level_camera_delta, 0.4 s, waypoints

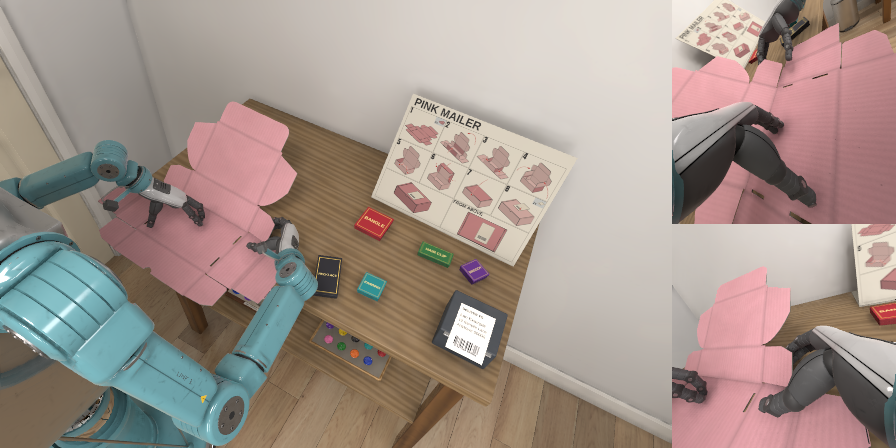R -118 802 628, -74 50 45, 52 0 85, 68, tips 15 5 125, 20 90 125, 4 88 125. L -343 820 668, -6 100 -1, -98 -6 -20, 96, tips 15 12 123, 21 -106 124, 4 -106 125. Base. Camera 841, 6 76 64, 100 -8 0

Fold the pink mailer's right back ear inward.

R460479482500500500499t500500500i501498500m500500500 L498506501499499503500t500500500i500500500m498497500 B500500500
